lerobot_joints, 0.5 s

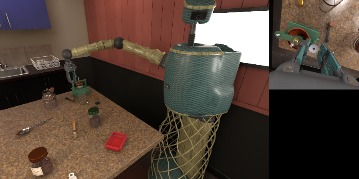R joints 114 49 54 68 111 80 -104, 881 -531 171, 0 0 -100, 90 44 0, 35. Torso joints 806. Base. Camera 730 838 637, -29 -86 -41, -95 32 0
{"j1.pos": 114.1, "j2.pos": 49.3, "j3.pos": 54.0, "j4.pos": 68.0, "j5.pos": 111.1, "j6.pos": 80.4, "j7.pos": -104.4, "grip.pos": 31, "t1.pos": 805.8, "forward.pos": 0.0, "left.pos": 0.0, "turn_left.pos": 0.0}

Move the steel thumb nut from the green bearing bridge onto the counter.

{"j1.pos": 116.6, "j2.pos": 48.1, "j3.pos": 48.9, "j4.pos": 68.1, "j5.pos": 114.4, "j6.pos": 78.3, "j7.pos": -46.0, "grip.pos": 31, "t1.pos": 805.8, "forward.pos": 0.0, "left.pos": 0.0, "turn_left.pos": 0.0}
